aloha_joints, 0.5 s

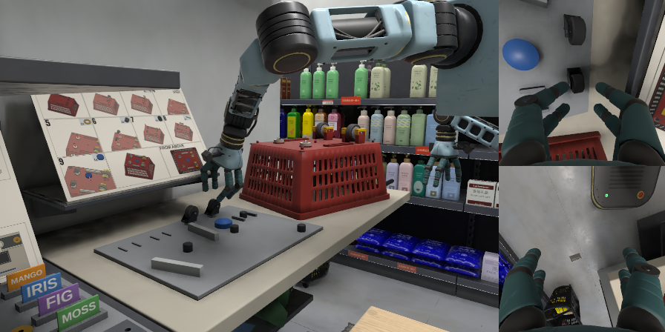R joints -12 14 7 126 17 -115 -87, 334 -301 47, 0 0 -100, 0 100 0, 112, tips 19 -66 131, 19 66 131, -19 66 131, -19 -66 131. L joints 80 79 -105 97 -112 51 49, 493 462 76, 33 12 -94, 88 32 35, 37, tips 19 27 131, 19 -26 131, -19 -26 131, -19 26 131. Torso joints 742. Base. Camera -363 887 303, 84 -51 -17, -52 -85 0
[1.399, 1.374, -1.831, 1.689, -1.958, 0.886, 0.848, 0.33, 0.019, 0.027, 0.131, 0.019, -0.026, 0.131, -0.019, -0.026, 0.131, -0.019, 0.026, 0.131, -0.201, 0.250, 0.128, 2.193, 0.297, -2.001, -1.522, 1.00, 0.019, -0.066, 0.131, 0.019, 0.066, 0.131, -0.019, 0.066, 0.131, -0.019, -0.066, 0.131, 0.742, 0.000, 0.000, 0.000]

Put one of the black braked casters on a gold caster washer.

[1.317, 1.308, -1.857, 1.606, -1.990, 0.784, 0.886, 0.33, 0.019, 0.027, 0.130, 0.019, -0.026, 0.132, -0.019, -0.026, 0.131, -0.019, 0.026, 0.131, -0.202, 0.250, 0.128, 2.193, 0.297, -2.001, -1.522, 1.00, 0.019, -0.066, 0.131, 0.019, 0.066, 0.131, -0.019, 0.066, 0.131, -0.019, -0.066, 0.131, 0.742, 0.000, 0.000, 0.000]
